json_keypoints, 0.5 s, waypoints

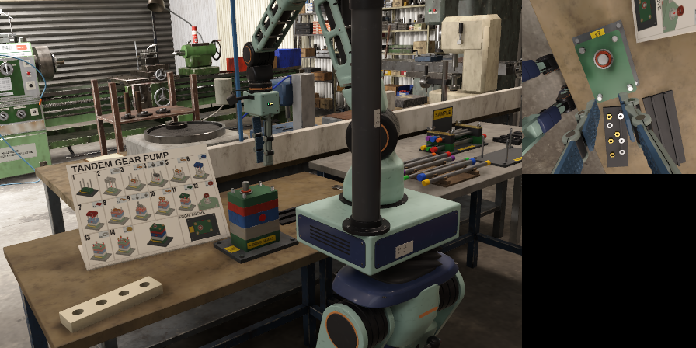R 425 16 262, 0 0 -100, 100 -7 0, 31. Base. Camera -723 800 608, 80 -54 -27, -57 -82 -5
{"arm": {"points": [424.6, 16.0, 381.7, 399.5, 17.8, 261.6, 450.6, 14.3, 261.8]}, "base": [0.0, 0.0, 0.000]}

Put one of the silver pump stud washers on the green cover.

{"arm": {"points": [398.1, -147.3, 304.5, 373.1, -143.2, 184.4, 423.3, -152.8, 184.5]}, "base": [0.1, 0.1, 0.000]}
